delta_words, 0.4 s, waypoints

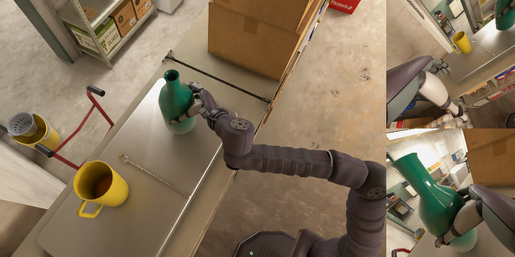R -77 683 399, -84 50 20, 23 0 97, 105, tips 13 -18 139, 21 101 141, 4 104 140, -13 99 136, -27 97 121. L -19 535 -164, 0 100 0, 86 0 -51, 114, tips 15 24 137, 21 -109 141, 4 -109 140, -13 -110 136, -28 -111 118. Camera 2123, -4 91 42, 100 4 0

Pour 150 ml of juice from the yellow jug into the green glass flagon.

R right 64 down 3 near 64 tipaway 0 close 15t504543506i498472499m501482499r501493500l500500500 L right 0 tipaway 0
